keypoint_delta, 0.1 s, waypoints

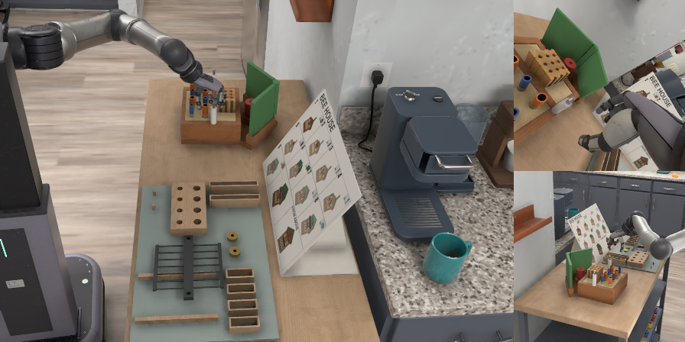R -74 906 1333, 1 100 -3, 99 -1 16, 30, tips 13 9 105, 13 67 105, 5 37 62, -8 34 56. Base. Camera 1897, 4 65 76, 100 -6 0

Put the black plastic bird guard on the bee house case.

R494518412509500501496499500t500504500i500496500m500500500r500500501 B500499501
